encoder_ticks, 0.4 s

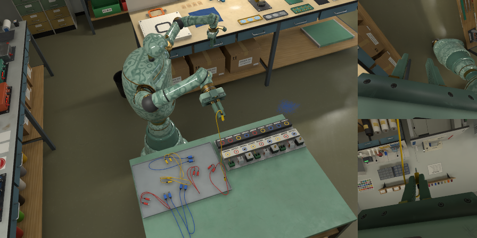R joints 153 45 -124 79 -159 110 -145, 548 -502 623, 53 -78 -33, 83 56 0, 9. L joints 69 88 -48 105 143 -134 54, 360 499 265, 0 0 -100, -23 -97 0, 41. Torso joints 389. Base. Camera 642 -1358 1640, -21 61 -77, 97 22 -9
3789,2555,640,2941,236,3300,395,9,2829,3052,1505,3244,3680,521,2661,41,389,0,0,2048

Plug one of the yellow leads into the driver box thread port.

3791,2555,640,2942,236,3301,394,0,2828,3053,1505,3244,3679,522,2659,41,389,43,18,2048
